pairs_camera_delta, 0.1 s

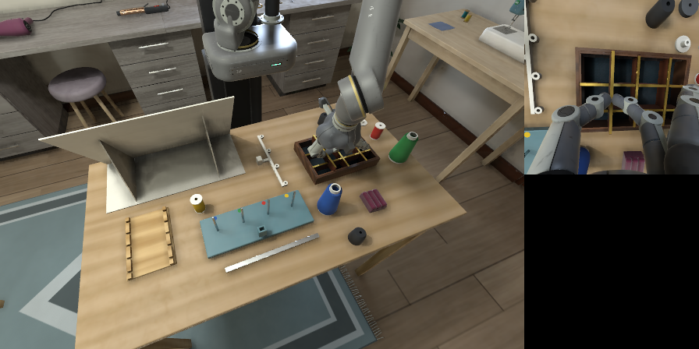R 200 -72 737, 1 32 95, 94 -33 10, 0, tips 0 -13 175, 30 118 162, 0 9 178, -30 121 161. Camera 1418, 0 -58 -81

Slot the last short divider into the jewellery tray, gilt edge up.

position x=+0 y=+6 z=+8 thumb thumb_x=+0 thumb_y=+17 thumb_z=-8 index index_x=+0 index_y=+5 index_z=-5 middle middle_x=+0 middle_y=-26 middle_z=-15 ring ring_x=+0 ring_y=+0 ring_z=+0
